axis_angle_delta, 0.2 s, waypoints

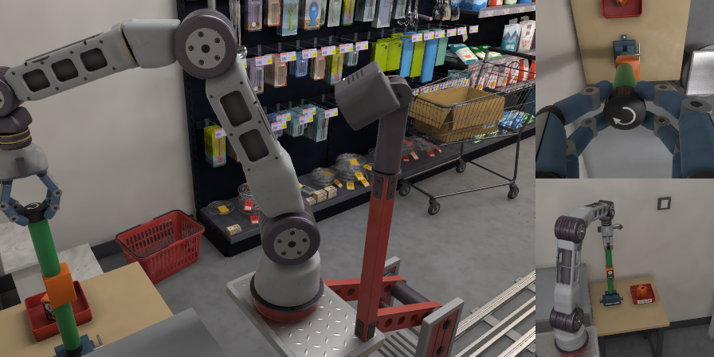R 740 -253 459, 0 0 -100, -100 2 0, 22, tips 20 -19 145, 18 18 145, -18 22 146, -18 -21 146. Camera 770 646 926, -50 -74 -46, -83 56 0

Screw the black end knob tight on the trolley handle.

position: 0.1 0.3 0.0; rotation: -0.11 0.08 -0.99 1.4; gripper: 6.0; thumb: -0.1 -1.5 0.2; index: 0.0 1.7 0.2; middle: 0.0 1.3 0.1; ring: 0.0 -1.3 0.1
